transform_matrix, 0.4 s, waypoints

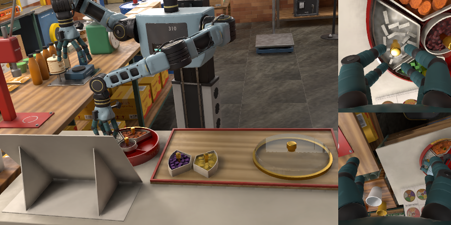R 351 -320 330, 0 0 -100, 0 100 0, 112, tips 19 -66 131, 19 66 131, -19 66 131, -19 -66 131. L 483 -122 53, 12 -2 -99, 22 98 0, 28, tips 19 23 131, 19 -21 131, -19 -20 131, -19 20 131. Base. Camera 1523 803 751, -78 -47 -42, -46 88 -12
right matrix: -1.000 0.000 -0.002 0.351 0.000 1.000 0.002 -0.320 0.002 0.002 -1.000 0.330; gripper: 0.112; thumb: 0.019 -0.066 0.131; index: 0.019 0.066 0.131; middle: -0.019 0.066 0.131; ring: -0.019 -0.066 0.131
left matrix: -0.969 0.217 0.117 0.483 0.215 0.976 -0.023 -0.122 -0.119 0.003 -0.993 0.053; gripper: 0.028; thumb: 0.019 0.023 0.131; index: 0.019 -0.021 0.131; middle: -0.019 -0.020 0.131; ring: -0.019 0.020 0.131
base: 0.000 0.000 0.000

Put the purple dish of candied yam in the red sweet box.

right matrix: -1.000 0.000 -0.001 0.351 0.000 1.000 0.001 -0.320 0.001 0.001 -1.000 0.331
left matrix: -0.967 0.227 0.117 0.483 0.226 0.974 -0.024 -0.122 -0.120 0.003 -0.993 0.067; gripper: 0.027; thumb: 0.019 0.021 0.131; index: 0.019 -0.022 0.131; ring: -0.019 0.021 0.131
base: 0.000 0.000 -0.001
